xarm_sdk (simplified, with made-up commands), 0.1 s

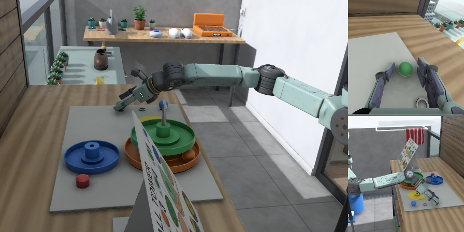R 970 -186 40, 78 -19 -59, -14 -98 13, 56. Base. Camera 639 954 543, 11 -90 -42, -99 -15 6
arm.set_servo_cartesian([969.9, -185.9, 39.8, 167.3, -52.8, 1.9])
arm.set_gripper_position(394)
base.move(0.0, 0.0, 0.0)

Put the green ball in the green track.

arm.set_servo_cartesian([969.8, -185.9, 39.8, 167.3, -52.7, 1.9])
arm.set_gripper_position(202)
